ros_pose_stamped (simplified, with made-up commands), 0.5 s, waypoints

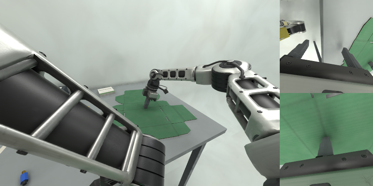R 553 -280 17, 8 26 -96, -97 25 -1, 0. L 261 -93 11, 33 -8 -94, 91 -23 34, 100. Base. Head -25 27. Camera 122 -39 357, 81 -38 -45, -42 -91 0
right_pose: {position: {x: 0.5532, y: -0.2796, z: 0.0172}, orientation: {x: -0.607, y: 0.783, z: 0.077, w: 0.111}}
right_gripper: {position: 0.0000}
left_pose: {position: {x: 0.2605, y: -0.0928, z: 0.0108}, orientation: {x: 0.778, y: 0.604, z: 0.108, w: 0.137}}
left_gripper: {position: 0.1000}
base: {forward: 0.0000, left: 0.0000, turn_left: 0.000}
head: {pan: -0.436, tilt: 0.464}

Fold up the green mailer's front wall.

right_pose: {position: {x: 0.5100, y: -0.2525, z: 0.0093}, orientation: {x: -0.608, y: 0.783, z: 0.084, w: 0.105}}
left_pose: {position: {x: 0.2610, y: -0.0930, z: 0.0109}, orientation: {x: 0.778, y: 0.604, z: 0.108, w: 0.137}}
